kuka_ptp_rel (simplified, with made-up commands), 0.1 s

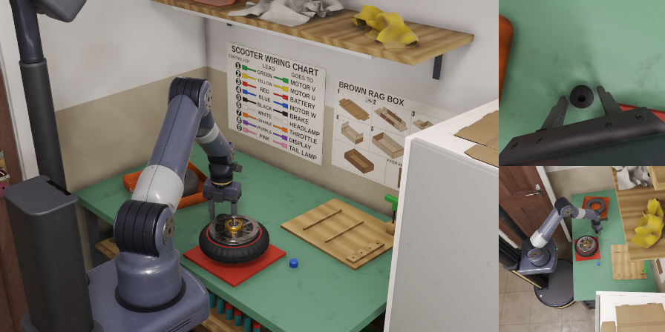R joints -30 63 71 0 45 0, 524 267 16, 0 1 -100, 49 -87 0, 58. Torso joints 552. Base. Camera -595 -1011 1060, 62 64 -45, 72 -70 -1

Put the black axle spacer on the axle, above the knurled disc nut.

PTP_REL {A1 0.01, A2 0.04, A3 0.04, A4 0.00, A5 -0.08, A6 -0.01}
